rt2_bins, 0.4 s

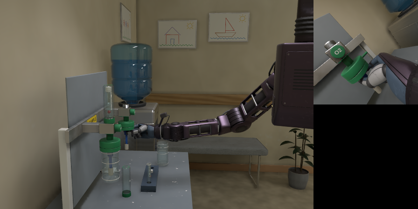R 674 -76 224, 60 80 -10, 80 -60 1, 7, tips 12 25 105, 13 51 105, 6 38 52, -8 36 47, -18 35 43. Base. Camera 101 848 519, 42 -89 -16, -90 -43 0

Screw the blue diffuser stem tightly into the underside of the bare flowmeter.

0 130 127 124 127 129 211 255 128 128 128 128 129 129 128 128 128 128 128 128 128 128 128 128 128 128
